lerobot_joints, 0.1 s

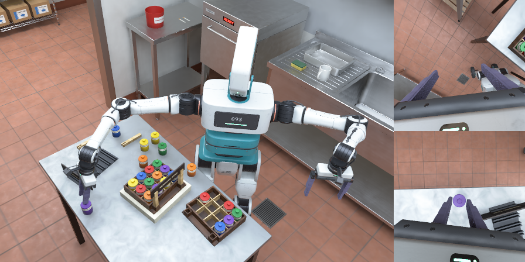R joints 98 78 -100 69 -98 78 -134, 469 -658 114, 15 -21 -97, -81 -59 0, 42. L joints 116 66 -96 98 103 -106 32, 432 378 249, 0 0 -100, -1 -100 0, 128. Torso joints 396. Base. Camera 1325 -121 1406, -72 -4 -69, -9 100 4
{"right_j1.pos": 98.4, "right_j2.pos": 77.5, "right_j3.pos": -100.3, "right_j4.pos": 69.0, "right_j5.pos": -98.2, "right_j6.pos": 78.2, "right_j7.pos": -133.6, "right_grip.pos": 32, "left_j1.pos": 115.6, "left_j2.pos": 66.3, "left_j3.pos": -95.9, "left_j4.pos": 97.6, "left_j5.pos": 102.8, "left_j6.pos": -105.8, "left_j7.pos": 32.1, "left_grip.pos": 100, "t1.pos": 396.3, "forward.pos": 0.0, "left.pos": 0.0, "turn_left.pos": 0.0}

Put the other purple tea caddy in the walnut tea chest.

{"right_j1.pos": 96.7, "right_j2.pos": 77.6, "right_j3.pos": -100.7, "right_j4.pos": 68.8, "right_j5.pos": -98.1, "right_j6.pos": 76.1, "right_j7.pos": -133.5, "right_grip.pos": 32, "left_j1.pos": 115.6, "left_j2.pos": 66.4, "left_j3.pos": -95.9, "left_j4.pos": 97.7, "left_j5.pos": 102.8, "left_j6.pos": -105.8, "left_j7.pos": 32.1, "left_grip.pos": 100, "t1.pos": 396.4, "forward.pos": 0.0, "left.pos": 0.0, "turn_left.pos": 0.0}
